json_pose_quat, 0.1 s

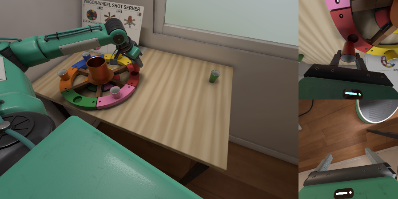R 336 -469 968, 0 0 -100, 0 100 0, 110. L 588 403 897, 44 -8 -89, 17 99 0, 45. Base. Head 32 50. Camera 118 40 1317, 54 33 -77, 52 -85 0
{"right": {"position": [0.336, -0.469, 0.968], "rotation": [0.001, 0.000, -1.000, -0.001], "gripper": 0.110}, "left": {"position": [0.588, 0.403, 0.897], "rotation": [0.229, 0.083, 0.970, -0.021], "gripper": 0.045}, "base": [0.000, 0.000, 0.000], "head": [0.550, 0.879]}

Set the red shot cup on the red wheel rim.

{"left": {"position": [0.578, 0.416, 0.896], "rotation": [0.228, 0.083, 0.970, -0.021], "gripper": 0.036}}
